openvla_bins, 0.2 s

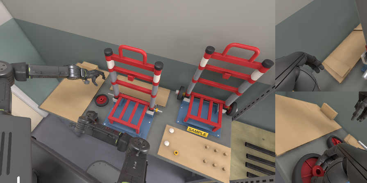R -294 179 919, -13 55 82, 6 -82 56, 19, tips 13 22 104, 20 54 105, 5 54 105, -8 34 52, -17 33 47. L -245 -67 961, 19 56 80, -60 72 -36, 51, tips 13 -8 104, 20 -71 106, 5 -72 105, -9 -34 55, -18 -33 50. Base. Camera 890, 0 -56 -83

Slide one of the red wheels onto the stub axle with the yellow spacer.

127 126 126 128 128 128 14 128 128 128 128 127 128 128 127 128 128 128 127 128 128 127 128 128 128 128 128 128 162 128 128 128 128 128 128 128 128 128 128 128 128 128 128 128 128 128 128
